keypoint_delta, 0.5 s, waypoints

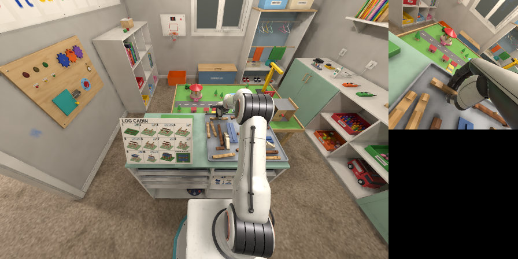R 208 743 805, 0 100 0, 2 0 100, 17, tips 22 46 176, 34 84 178, 9 85 178, -14 57 88, -30 56 79. Base. Head 0 48. Camera 774, 0 74 67, 100 0 0

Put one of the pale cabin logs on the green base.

R498483499500500515499500486t502513496i499492498m499493498r499502492l500502494 B500499500 E499500
